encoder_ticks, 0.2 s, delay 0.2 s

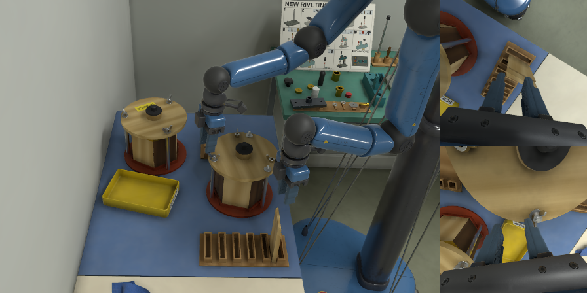R joints -36 41 47 1 -83 7, 566 145 198, 7 7 -99, -48 87 2, 37. L joints 27 -11 124 0 -113 0, 327 339 217, 0 0 -100, -44 90 0, 30. Torso joints 828. Base. Camera 448 1275 1149, 5 -76 -64, -99 -11 5
1634,2519,2587,2055,1103,2133,37,2350,1927,3458,2047,761,2045,30,828,0,0,2048

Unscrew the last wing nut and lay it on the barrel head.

1605,2579,2475,2051,1156,2162,37,2351,1926,3460,2047,761,2045,30,828,0,0,2048
